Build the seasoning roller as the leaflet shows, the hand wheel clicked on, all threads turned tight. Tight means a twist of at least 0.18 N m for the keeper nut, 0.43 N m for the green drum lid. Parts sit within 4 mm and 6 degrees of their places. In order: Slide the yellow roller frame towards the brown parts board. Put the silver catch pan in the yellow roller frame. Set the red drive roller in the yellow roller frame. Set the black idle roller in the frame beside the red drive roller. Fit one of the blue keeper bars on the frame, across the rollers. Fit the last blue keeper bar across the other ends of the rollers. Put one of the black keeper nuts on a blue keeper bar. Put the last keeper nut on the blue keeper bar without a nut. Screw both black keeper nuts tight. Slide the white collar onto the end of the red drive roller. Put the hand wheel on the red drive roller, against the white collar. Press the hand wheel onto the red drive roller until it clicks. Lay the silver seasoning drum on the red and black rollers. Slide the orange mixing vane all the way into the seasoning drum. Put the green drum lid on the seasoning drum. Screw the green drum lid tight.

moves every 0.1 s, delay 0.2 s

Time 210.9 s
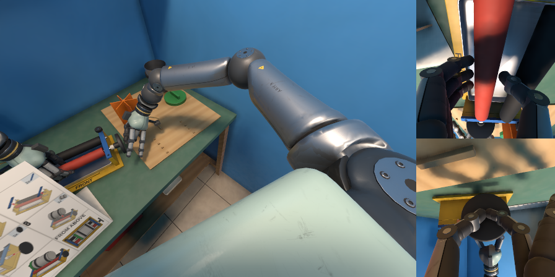C554 R418629345442571460558501418000t500492644i523596635m500507646r477591638e530553347 L370629311514599510442500582039t500530645i523474647m500473646r477473647e368535232 E473554

Lt500498500i500501500m500504500r500501500
Lt500492497i500505498m500503499r500505498
Lt500476490i500513495m500511496r500513495
Lt500463481i500521492m500520493r500521492
R500499498 L502499501t500460478i500523491m500522492r500523491
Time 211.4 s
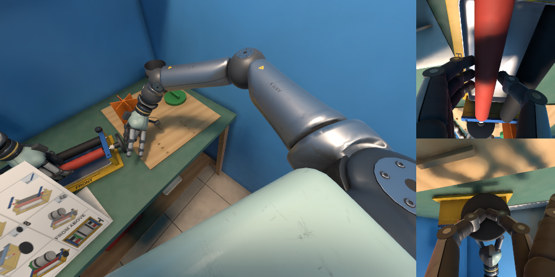C554 R418629345442571460558501418000t500492644i523596635m500507646r477591638e530553347 L370629311514599510442500582032t500526645i523477647m500476646r477477647e368535232 E473554

R497498496 L504498502r500524491
R495499495 L506498503i500523491m500522492
R494499494 L507498504t500462479
R492498492t500515492i500501499m500476486 L509498505
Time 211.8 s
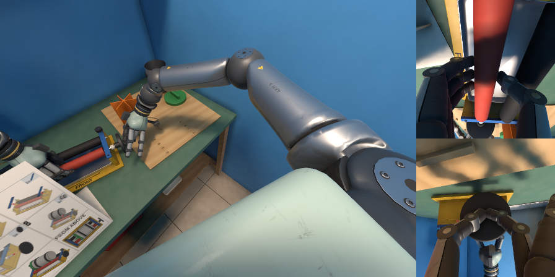C554 R417629345442571460557501418000t500493644i523596635m500507646r477591638e530553347 L371630311514599509442500582029t500524644i523478646m500477646r477477646e368535233 E473554

R490498489t500528481i500499500m500458466r500498501 L510498506
R489499489t500535473i500497502m500451451r500494503 L510498506
R489499488499499501500i500497502m500451452r500493504 L511498506
R489498487t500533475i500498501m500451453r500493504 L511498507
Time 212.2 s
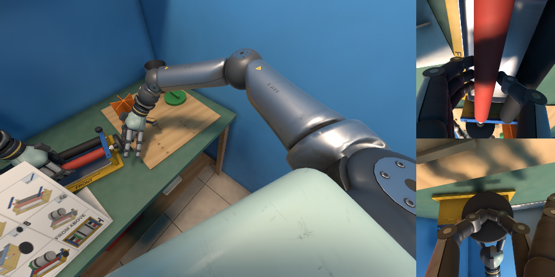C554 R416629345442571461557501418000t500495642i523594636m500506645r477591638e528553347 L371630311513599509442500581029t500524644i523478646m500477646r477477646e368535233 E473554

R489498486t500494503i500513490m500501502r500516489
R489499486t500496503m500499502
hold
Rt500498503
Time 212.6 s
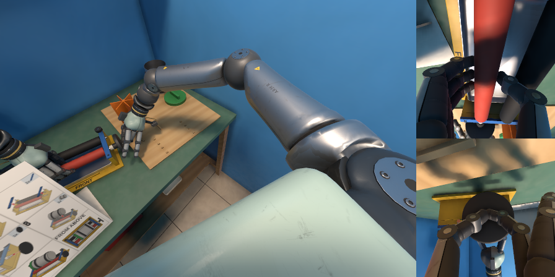C554 R415629345442572461556500417000t500496641i523589640m500506644r477587640e527553346 L371630311513599509442500581029t500524644i523478646m500477646r477477646e368535234 E473554

hold
Rt500499503m500498502
Rm500503502
Rt500501500i500501499m500493497
Rt500516491i500499501m500470481r500498502
R491499486t500527480i500496504m500455462r500495505 L511498506
R496499490t500531476i500493505m500451454r500492506 L508498504
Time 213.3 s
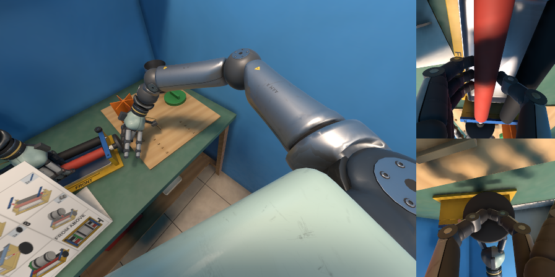C554 R415629345442572461556500417000t500495642i523601631m500507645r477602630e527553346 L371630311513599509442501581029t500524644i523478646m500477646r477477646e368535234 E473554

R501499494i500492506r500493506 L506498503
R507499499i500494505r500494505 L503498501
R513499504i500493504m500452455r500493504 L501498499
R516499509i500493504r500494504 L500498498
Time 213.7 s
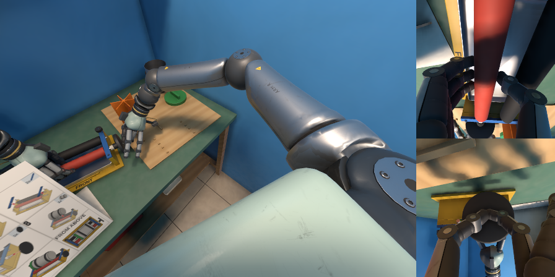C554 R416629344442571460557500418000t500496641i523594636m500506644r477595635e528553347 L371630311514599509442500582029t500524644i523478646m500477646r477477646e368535233 E473554

R516499509t500530478i500494503r500497502 L499498498
R513499507i500493504r500501499
R510499505i500493504m500451454
Ri500494503
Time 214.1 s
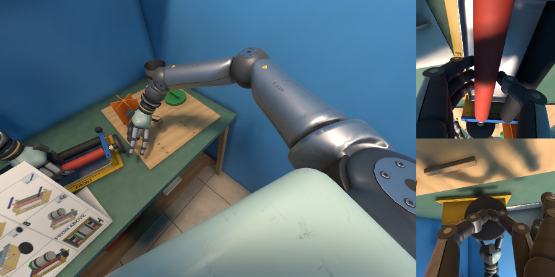C554 R421629348442571460557500418000t500497641i523586641m500506645r477586642e533553348 L371630311514599510442500582029t500524644i523478646m500477646r477477646e368535232 E473554

R502499500
Rt500526481i500495502m500455460r500502499
Rt500521486i500493503m500460469r500499500
Rt500515490i500493503m500467477r500498501
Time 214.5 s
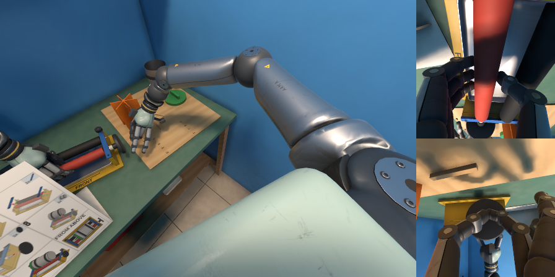C554 R423629349442571460557500418000t500497641i523579645m500506645r477584643e534552348 L370630311514599510442500582029t500524644i523478646m500477646r477477646e368535232 E473554

Rt500510493i500493503m500475484r500497502
Rt500504497i500493503m500484491r500493503 L501497500
Rt500499500i500493502m500493497r500494503
Rt500494501i500499500m500502501r500499500
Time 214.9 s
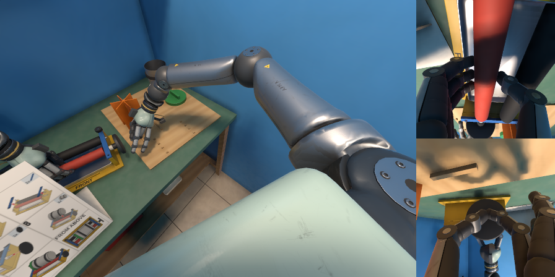C554 R423629349442571460557500418000t500495641i523572648m500506645r477582644e534552348 L370630311514599510442500582029t500524644i523478646m500477646r477477646e368535232 E473554

Ri500509496r500505497
Ri500516493r500508495
Rt500510495i500518492m500484490r500508495
Rt500525485m500464472r500506496
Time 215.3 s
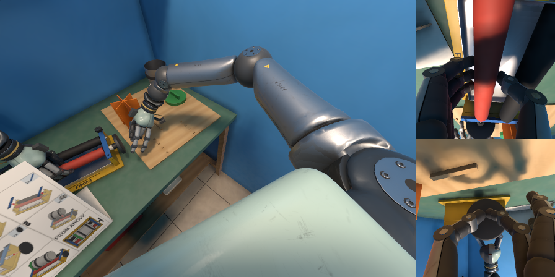C554 R423629349442571460557500418000t500490642i523572647m500507646r477580645e534552348 L370629311514599510442500582029t500524644i523478646m500477646r477477646e368535233 E473554

Rt500534475i500504498m500456455r500501499
Rt500528480i500493503m500462465r500493504
Rt500521486i500493504m500467474r500493504
Rt500515490i500493503m500474481r500493503
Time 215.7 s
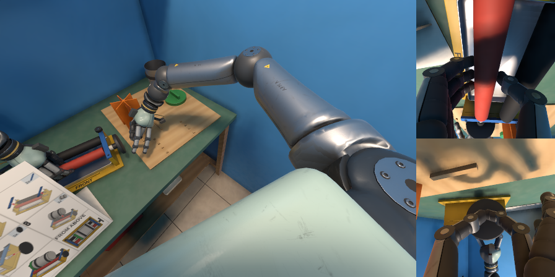C554 R423629349442571460557500418000t500494640i523585641m500504643r477586641e534552348 L370629311514599510442500582029t500524644i523478646m500477646r477477646e368535233 E473554

Rt500509494i500493503m500481488r500493503
Rt500503497i500493503m500490494r500493503
Rt500497500i500493503m500499500r500493503
Rt500493502m500506503r500494502
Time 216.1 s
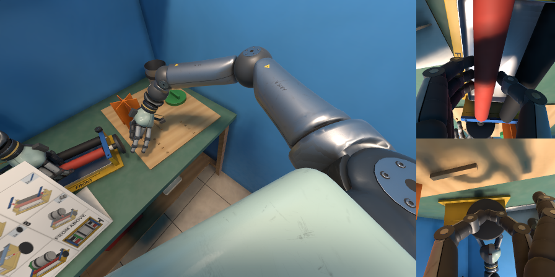C554 R423629349442571460557500418000t500493640i523576646m500504643r477577646e534552348 L370629311514599510442500582029t500524644i523478646m500477646r477477646e368535233 E473554

Ri500505498m500506503r500505498
Rt500497501i500512494m500502501r500512495
Rt500515492i500515493m500476485r500515493
Rt500530481i500510495m500458464r500509495
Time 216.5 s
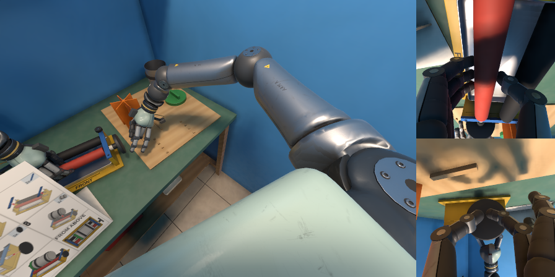C554 R423629349442571460557500418004t500487641i523574647m500509646r477574647e534552348 L370629311514599510442500582029t500524644i523478646m500477646r477477646e368535233 E473554

Rt500532477i500501500m500459459r500501499
Rt500525483i500493504m500466470r500493503
Rt500518488m500472478
Rt500512493i500493503m500479486r500493503
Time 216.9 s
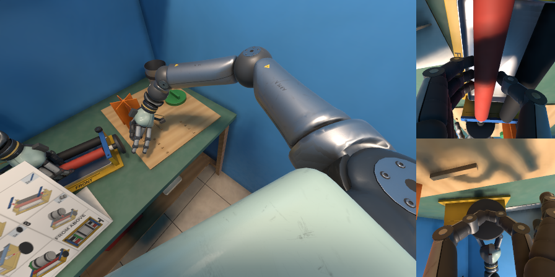C554 R423629349442571460557500418000t500493639i523584642m500503642r477584642e534552348 L370629311514599510442500582029t500524644i523478646m500477646r477477646e368535233 E473554

Rt500506496i500493503m500487492r500493503
Rt500500499i500493503m500495498r500493503
Rt500495502i500493503m500503502r500493503
Rt500494503i500499500m500507504r500499501
